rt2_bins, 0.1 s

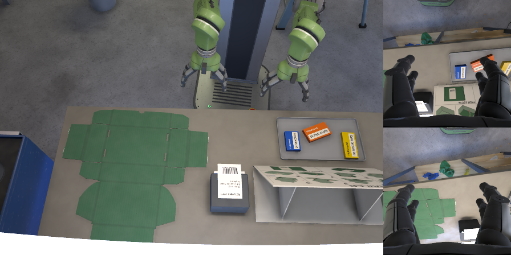R 477 -136 965, 9 0 -100, 0 100 0, 126, tips 18 -72 147, 18 71 146, -18 71 146, -18 -71 146. L 476 137 965, 9 0 -100, 0 100 0, 126, tips 18 72 146, 18 -72 146, -18 -72 146, -18 72 146. Base. Camera 1124 -81 1898, -45 -7 -89, -15 99 0

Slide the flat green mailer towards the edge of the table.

0 128 128 128 128 128 128 0 128 128 128 128 128 128 128 128 128 128 128 128 128 128 128 128 128 128 0 128 128 128 128 128 128 128 128 128 128 128 128 131 109 129
